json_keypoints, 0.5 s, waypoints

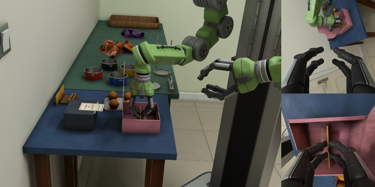R 444 -185 42, -1 0 -100, 76 -65 -1, 0, tips 18 -6 146, 18 7 146, -18 7 146, -18 -6 146. L 480 130 301, 28 -86 -42, -13 40 -91, 23, tips 18 20 147, 18 -19 146, -18 -19 146, -18 20 146. Base. Camera 1209 648 652, -61 -67 -42, -75 65 5
{"right": {"points": [444.8, -185.6, 162.0, 436.1, -179.0, 42.1, 451.3, -192.0, 41.9], "thumb": [18.4, -6.3, 145.9], "index": [18.4, 6.7, 146.3], "middle": [-18.4, 7.5, 145.9], "ring": [-18.4, -5.5, 145.9]}, "left": {"points": [446.0, 233.5, 351.2, 477.1, 138.5, 281.2, 482.7, 121.3, 320.6], "thumb": [18.4, 20.0, 146.8], "index": [18.4, -19.4, 146.3], "middle": [-18.4, -19.4, 146.3], "ring": [-18.4, 19.7, 146.2]}, "base": [0.0, 0.0, 0.000]}

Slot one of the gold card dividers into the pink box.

{"right": {"points": [445.2, -185.3, 160.4, 436.4, -178.8, 40.4, 451.6, -191.8, 40.3], "thumb": [18.4, -5.3, 145.9], "index": [18.4, 5.7, 146.2], "middle": [-18.4, 6.5, 145.9], "ring": [-18.4, -4.6, 145.9]}, "left": {"points": [446.1, 233.6, 351.2, 477.0, 138.6, 281.2, 482.7, 121.4, 320.6], "thumb": [18.4, 20.1, 146.8], "index": [18.4, -19.7, 146.4], "middle": [-18.4, -19.6, 146.4], "ring": [-18.4, 19.9, 146.3]}, "base": [0.0, -0.1, 0.000]}
